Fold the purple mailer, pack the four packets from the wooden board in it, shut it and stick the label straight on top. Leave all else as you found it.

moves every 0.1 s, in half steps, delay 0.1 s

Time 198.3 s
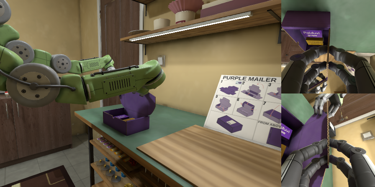C509 R500521437487527595536412530000t519495646i518507646m482506645r482494646e440511342 L474535480545571446577500564000t518506645i518494646m482493646r482506646e396497455

hold
R499502496t500521487i500465476m500469480r500531479 Lt501473482i499539470r499461470
R499500496t500507497i500487494m500488495r500512495
Rt500499500i500501500m500501500r500499500
R499500496t500499500
R500496484t500499499i500501499m500501499r500499499
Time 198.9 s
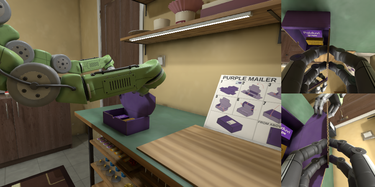C509 R500521436487527595537412530000t519493646i518509647m482508646r482492646e440511342 L474535480545571446577500564000t519506645i518494646m482494646r482506646e396497455

R504490467500500500500t500498499i500501499m500501499r500499499
R510480440497500505500t500495500i500506500m500505500r500495500
R515468421491498509500t500488501i500512500m500512501r500488501
R519464431486494512500t500489501i500511500m500512501r500488501
R522468453483488508500t500492500
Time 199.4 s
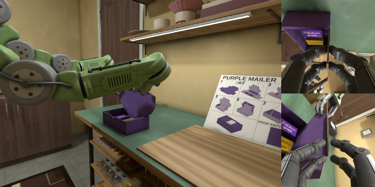C509 R503516422485531594541415534018t519483646i518517647m482516646r482484646e441507339 L473535480545571446577501564000t519506645i518494646m482494646r482506646e396497455

R519484477491482495500t500497500
R515498494503476479500
R510506501508476473500
R508506501510476470500
R506506501510476470500
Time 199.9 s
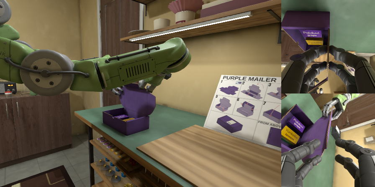C509 R507514418472535589522412542028t519478646i518522647m482522647r482478647e452504341 L474535480545571446577501564000t519506645i518494646m482494646r482506646e396497455

R506506503508476473500
R508508503508478473500
R508508501510478472500
R508508501510476470500
R506506503508476471500
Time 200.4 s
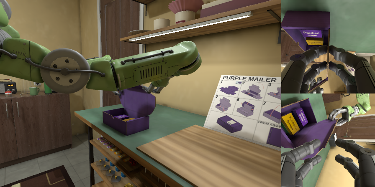C509 R510515419462536585489407534028t519478646i518522647m482522647r482478647e460503344 L474535480545571446577501564000t519506645i518494646m482494646r482506646e396497455

R506506503508478473500
R508506503510478472500 Lt500473482m499542466
R508506501510478470500
R506506501508478471500
R506508503508478473500
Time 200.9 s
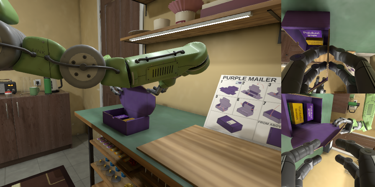C509 R512517420454540579457412520028t519478646i518522647m482522647r482478647e468500347 L474535480545571446577501564000t519506645i518494646m482494646r482506646e396497455

R506508503508476473500
R508506503508476471500
R508504503510478470500
R506506501510478472500
R506506501508478473500
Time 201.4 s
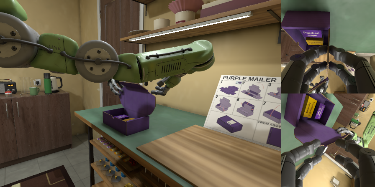C509 R514518421449546572433426500028t519478646i518522647m482522647r482478647e474497351 L474535480545571446577501564000t519506645i518494646m482494646r482506646e396497455

R506506503508478471500
R506506503510478470500
R506506503510478472500
R506506501508478473500
R506506501508476471500
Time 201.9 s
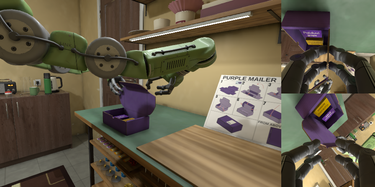C509 R517520421447554566418447477028t519478646i518522647m482522647r482478647e478495354 L474535480545571446577501564000t519506645i518494646m482494646r482506646e396497455

R506506501510476470500
R506506503510478470500
R506506503508478471500
R506506503508478473500
R506506501510478472500
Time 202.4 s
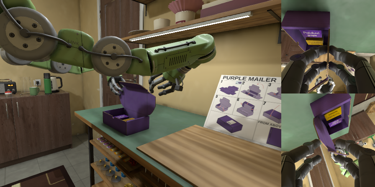C509 R519522422449563559415473455028t519478646i518522647m482522647r482478647e480494357 L474535480545571446577501564000t519506645i518494646m482494646r482506646e396497455

R504506501510478472500
R505508503508478473500
R496518513507482477500
R486528518506486483500
R488520512503492490500
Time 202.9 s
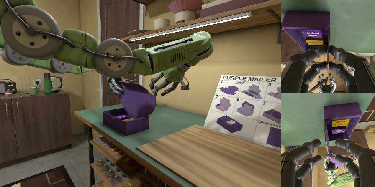C509 R520526424454570555422497437028t519478646i518522647m482522647r482478647e479497359 L474535480545571446577501564000t519506645i518494646m482494646r482506646e396497455

R495508505
hold
hold
R488514514504500497500t500502500i500497500m500497500r500503500
R480530527505500495500t500505500i500495500m500495500r500505500
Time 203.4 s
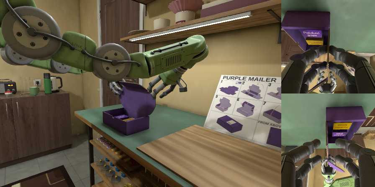C509 R519527426455571554423500436028t519478646i518522647m482522647r482478647e477499360 L474535480545571446577501564000t519506645i518494646m482494646r482506646e396497455

R477532525503500495500i500495500m500495500r500505500
R482524519t500505500i500495500m500495500r500505500
R488516512t500505500i500495500m500495500r500505500
R493510505t500504500i500495500m500495500r500505500
Rt500505500i500495500m500495500r500505500
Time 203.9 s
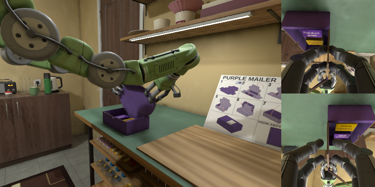C509 R514534432456571556424503435012t519486646i518514647m482514647r482486647e474503361 L474535480545571446577501564000t519506645i518494646m482494646r482506646e396497455

R498502500t500504500i500495500m500495500r500505500
Rt500505500i500495500m500495500r500506500
R498502498500502500500t500505500i500495500m500494500r500506500 L498502498500498498500
R495504495500516500500t500505500i500495500m500495500r500505500 L494502497501484496500
R489504491500530500500t500505497i500490495m500491495r500510495 L487502496505468495500
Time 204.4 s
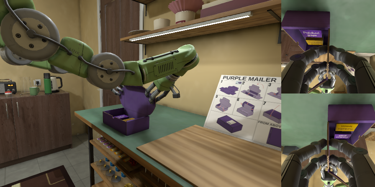C509 R515534432458571557422503437000t519492647i518509647m482508648r482492648e472505360 L474535480547570447575500566000t519506645i518494646m482494646r482506646e394499453

R483504490502542502500t500517490i500474484m500474484r500526484 L483502490503454495500
R481506491502552502500t500527482i500462472m500461471r500538471 L484502486502448498500
R481504491502556502500t500530480i500461470m500459468r500540469 L488502486500446498500
R481504493502556502500t500529480 L490504485498444498500i499539471r499461471
R481504497502556502500i500462471r500539470 L492504483498444498500
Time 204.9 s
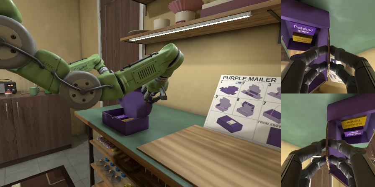C509 R511535430485570570403503477000t518493646i518506645m482507646r482495646e454519351 L471535478566570474539497592000t519506645i518494645m482494646r482506646e380513435

R482504499502556502500 L496504482500444498500
R480504501502556502500t500528481 L497504480499444496500
R480504501504556501500 L497504480499444496500
R478506503506556499500 L499506478501444494500
R476506503508556497500 L499506478501444492500
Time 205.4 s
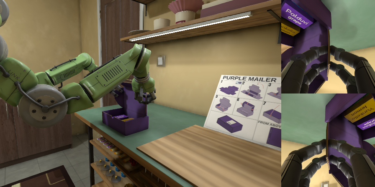C509 R507535430522568570404503528000t518494646i518506645m482507646r482495646e435526344 L470535474572569511488497599000t519506645i518494645m482494646r482506646e369519418

R476508503510556497500 L499508476503444490500
R477508505512556496500 L501508476503446490500
R478508505513552494500 L503508477502450488500
R481508507513546494500 L503508479504454485500
R480510505515540494500 L501510480506460483500
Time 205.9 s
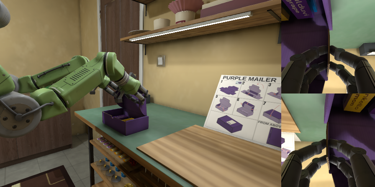C509 R502536431557561555430501571000t518494645i518506645m482507646r482495646e425528338 L470536469564561547441499581000t519506645i518494645m482494646r482506646e362521410

R482510502515532492500 L499510480506468483500
R486510498513518492500 L496510484506480485500
R487510496513506490500 L494510489508494487500
R487514492514502486500 L490514487512500486500
R484518488516500482500 L486518486516500482500
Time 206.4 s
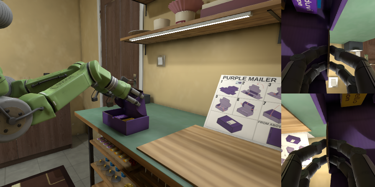C509 R499537430572549549445497584000t518494645i518506645m482507646r482495646e420530332 L469537466560549563427503568000t519506645i518494645m482494646r482506646e356523408

R484520488517500479500 L486520486517500479500
R484522488519500477500 L486522486519500477500
R484524488519498477500 L486524488519500477500
R486524488519498477500 L486524488519502479500
R488524489517496477500 L486526490519504479500
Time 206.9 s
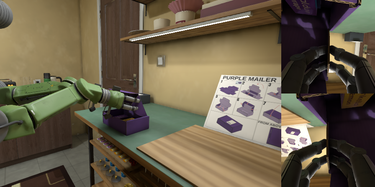C509 R496541427579525555444494583000t518494645i518506645m482507646r482495646e416531321 L465541463567526569427506568000t519506645i518494645m482494646r482506646e346527407

R488526489515494476500 L487526492522506481500
R490526489513494476500 L489526491522508485500
R493524491511494478500 L491524493520508485500
R493522493511494480500 L491524495518506485500
R495520495510496484500 L494522497514504488500
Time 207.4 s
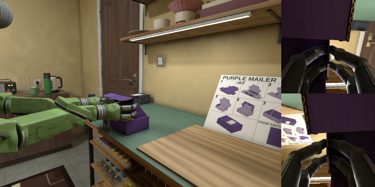C509 R493546424579501561439496579000t518494645i518506645m482507646r482495646e414532317 L462546461574501567433504574000t519506645i518494645m482494646r482506646e342530406

R498514498505498491500 L498514498
R498508500501498496500
L500506500502500500500
hold
hold
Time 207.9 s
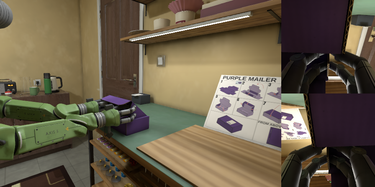C509 R493548424578494563437497578000t518494645i518506645m482506646r482494646e414532317 L461548461575494566434503575000t519506645i518494645m482494646r482506646e342531406

Rt500522487i500470481m500468479r500531479 L502504500
Rt500508496i500489495m500488494r500512494
Rt500499500i500501500m500501500r500500501
Rt500499500r500499500
Rt500499500i500501500m500502500
Rt500499500i500502500m500502500r500500499
Rt500495499i500506500m500506500r500495499
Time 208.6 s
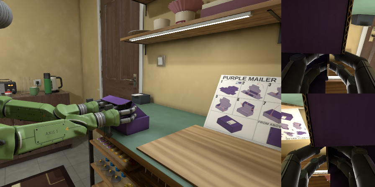C509 R492548424578494563437497578002t518490646i518508646m482509646r482490647e414532317 L462548461575494566434503575000t519506645i518494645m482494646r482506646e342531406

Rt500488499i500512500m500512500r500487499
Rt500481500i500516501m500516501r500480499
Ri500515500m500514500r500485500
Rt500494500i500509500m500509500r500493500
hold
